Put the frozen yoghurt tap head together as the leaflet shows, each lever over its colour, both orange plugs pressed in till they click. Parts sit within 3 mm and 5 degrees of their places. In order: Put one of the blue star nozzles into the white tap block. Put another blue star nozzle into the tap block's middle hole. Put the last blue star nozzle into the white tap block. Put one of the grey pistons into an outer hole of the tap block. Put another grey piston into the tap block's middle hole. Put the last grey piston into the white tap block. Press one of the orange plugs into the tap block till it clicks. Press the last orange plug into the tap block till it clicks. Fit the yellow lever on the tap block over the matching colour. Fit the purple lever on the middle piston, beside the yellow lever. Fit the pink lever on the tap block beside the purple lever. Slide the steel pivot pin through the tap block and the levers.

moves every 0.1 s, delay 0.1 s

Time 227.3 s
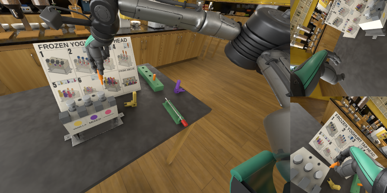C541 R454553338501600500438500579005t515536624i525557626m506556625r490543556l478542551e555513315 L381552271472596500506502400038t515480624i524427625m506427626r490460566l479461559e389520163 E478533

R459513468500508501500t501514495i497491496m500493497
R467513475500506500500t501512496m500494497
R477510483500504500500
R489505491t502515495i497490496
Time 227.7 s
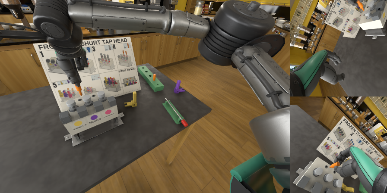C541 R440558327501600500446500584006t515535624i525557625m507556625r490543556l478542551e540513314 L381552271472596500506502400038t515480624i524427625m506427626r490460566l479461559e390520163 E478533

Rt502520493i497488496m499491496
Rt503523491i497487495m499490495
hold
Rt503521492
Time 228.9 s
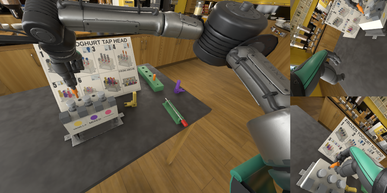C541 R439559326500600501446499584006t515535624i525557626m507556625r490543556l478542551e539513314 L381552271472596500506502400038t515480624i524427625m506427626r490460566l479461559e389520163 E478533

R502509499503500501500t502514495m499494497
R501511499t502513495i497490496
R500512500
R500512500t502514495
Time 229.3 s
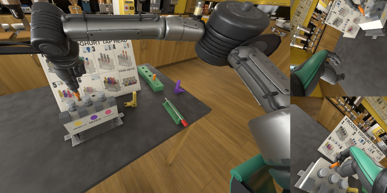C541 R440563326499600504446496584006t515535624i525556625m506556625r490543556l478542551e540514314 L381552271472596500506502400038t515480624i524427625m506427626r490460566l479461559e389520163 E478533

R500511499t503521492i496487495m500491496
R501511499t503525490i496485494m500490495
R501512500t504526489i496485493m500489495
R500513500500500500500
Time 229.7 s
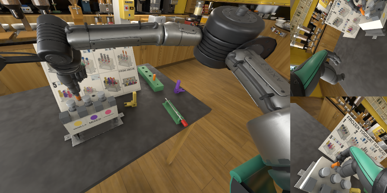C541 R440567326498600504446496584006t515535624i525556625m506556625r490543556l478542551e540515315 L381552271472596500506502400038t515480624i524427625m506427626r490460566l479461559e389520163 E478533

R500515499t503525490
R499514499
R500511499t503523491i496485494m499490495
Ri497488496m499489495
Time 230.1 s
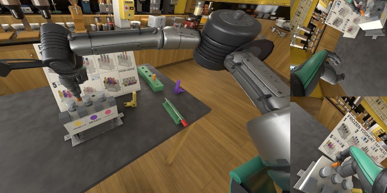C541 R439569327498600505447494584006t515535624i524556625m507556625r490543556l478542551e540516316 L381552271472596500506502400038t515480624i524427625m506427626r490460566l479461559e389520164 E478533

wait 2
R500507500
R500504500t503521492i497488495m499490495
R500501500t503520492i497489495
R500498500t503519493m499491496
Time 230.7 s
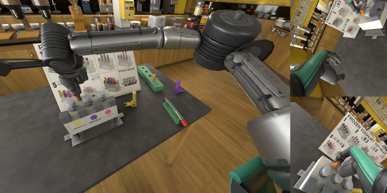C541 R440568326498600505446495584006t514536624i524556626m506556625r490543556l478542551e540516315 L381552271472596500506502400038t515480624i524427625m506427626r490460566l479461559e389520163 E478533

Rt503520493
R500498500t504523491i497487495m500489495
Rt504525490i497486495m500489494
Rt504524490i497487495
Rt503522491m500489495
Rt503520492i497488495m500491495
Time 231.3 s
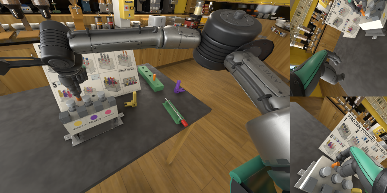C541 R440568326498600504446496584008t514534624i524557626m506557625r490543556l478542551e540516315 L381552270472596500506502400038t515480624i524427625m506427626r490460566l479461559e389520163 E478533

Rt502514495i498492497m500493497
Rt500505499i499497499m500498499
Rt500499500i500501500m499500500
Ri500501500m500501500
Rt500499500i500502500m500502500
Rt500499500i500502500m500503500
Rt500495500i500507500m500507500r500499501l500499501
Rt501489500i499511500m500512500r500499502
Rt501485500i499515500m500515500r500498506l500499504
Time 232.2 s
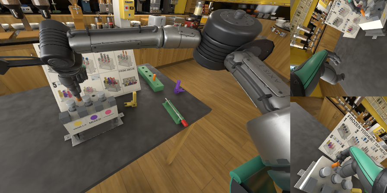C541 R440568326498600504446496584018t514530624i524563626m506563625r490542556l478541551e540516315 L381552271472596500506502400038t515480624i524427625m506427626r490460566l479461559e389520163 E478533

Rt501486500i500513499m500514500r500499504l501499503
Rt500492500r500499507l501499506
Rm501504500
Rr500499503l500499504
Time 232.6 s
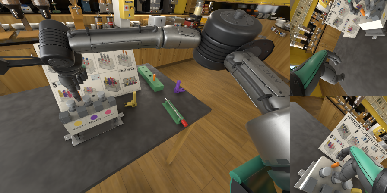C541 R440568326498600504446496584047t515515624i524578625m506578625r490541563l479540557e540516315 L381552271472596500506502400038t515480624i524427625m506427626r490460566l479461559e389520163 E478533

Rr500500502l500500502
Rr500500501
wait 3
R500498500
R500490500
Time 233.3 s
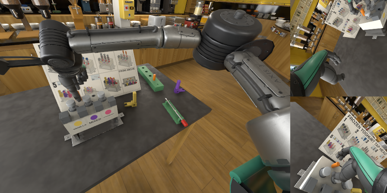C541 R440568326498600504446496584049t515515624i524578625m507579625r490540566l478539559e540516315 L381552271472596500506502400038t515480624i524427625m506427626r490460566l479461559e389520163 E478533

R501480501e502488496
R507473506e508487497
R514474513
R526483525
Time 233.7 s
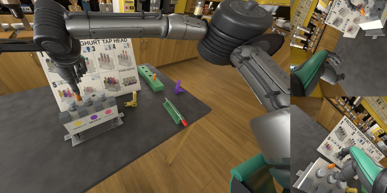C541 R442559329498600504446496584049t515515624i524578625m507579625r490540566l478539559e543512314 L381552271472596500506502400038t515480624i524427625m506427626r490460566l479461559e390520163 E478533

R535493534
R540499539499500499500e538507502
R541500540e537507500
R540501539e536507498
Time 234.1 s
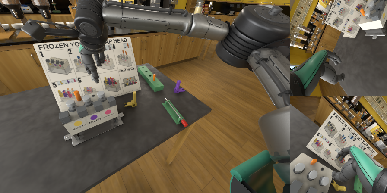C541 R457557344499600503446497584049t515515624i524579625m507579625r490540566l478539559e557514315 L381552270472596500506502400038t515480624i524427625m506427626r490460566l479461559e389520163 E478533

R540501539499500500500e533508497
R540503539
R540505539
R540510538
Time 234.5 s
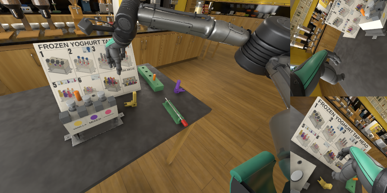C541 R474558360499600502446498584049t515515624i524579625m507579625r490540566l478539559e570519314 L381552270472596500506502400038t515480624i524427625m506427626r490460566l479461559e389520163 E478533

R539512538
R538515538499500499500e517510496
R538518537e515510496
R537521536e512510497
